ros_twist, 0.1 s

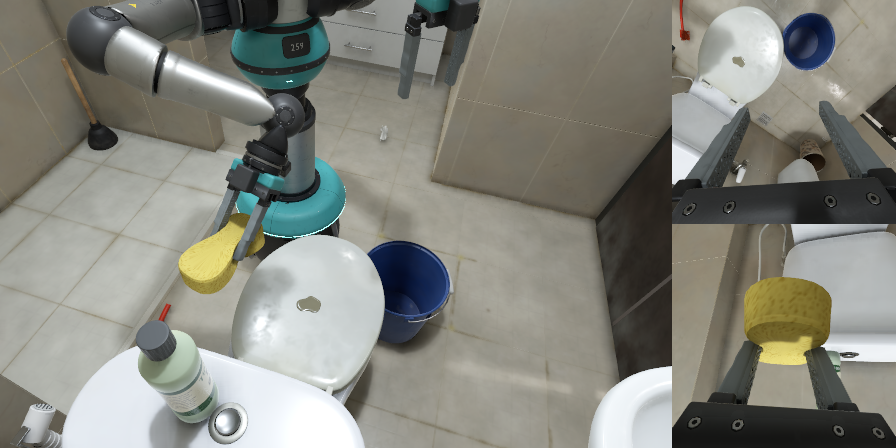R 461 -303 774, 35 -63 -69, 87 49 0, 44. L 457 56 979, 0 0 -100, 0 100 0, 80. Camera 893 -358 1314, -55 34 -76, 47 88 4

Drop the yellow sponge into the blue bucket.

right_twist: {linear: {x: -0.002, y: 0.160, z: -0.158}, angular: {x: -0.01, y: -0.03, z: 0.27}}
right_gripper: {position: 0.039}
left_twist: {linear: {x: 0.000, y: 0.000, z: 0.000}, angular: {x: 0.00, y: 0.00, z: 0.00}}
left_gripper: {position: 0.080}
